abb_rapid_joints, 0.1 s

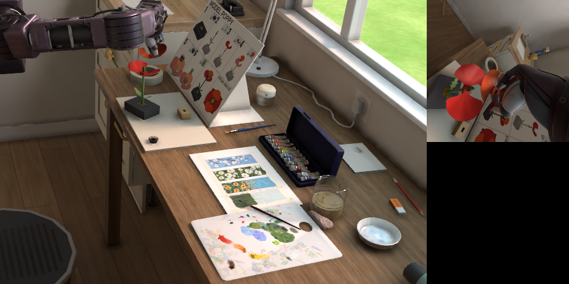R joints 109 39 -109 107 101 -41 -28, 501 -26 189, 31 -5 -95, 5 100 -3, 6, tips 14 25 90, 15 51 92, 6 37 55, -8 35 49, -18 34 44. Torso joints 572. Base. Camera -87 -1754 992, 37 78 -51, 92 -37 10
MoveAbsJ [109.0,38.8,-109.0,107.0,101.2,-40.5,-28.5], vmax, fine, tool0;
g_MoveTo 5.9;
Set_thumb [14.1,25.2,90.5];
Set_index [15.2,50.6,91.9];
Set_middle [5.5,36.8,55.0];
Set_ring [-8.2,35.4,48.8];
Set_little [-18.1,34.2,44.4];
Set_torso [572.0];
Set_base [0.0,0.0,0.0];

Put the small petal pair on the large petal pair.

MoveAbsJ [105.9,41.4,-103.9,106.5,110.9,-46.2,-46.1], vmax, fine, tool0;
g_MoveTo 0.0;
Set_thumb [14.6,29.7,88.4];
Set_index [16.0,46.3,89.7];
Set_middle [5.5,36.8,54.9];
Set_ring [-8.2,35.5,48.6];
Set_little [-17.8,34.2,44.6];
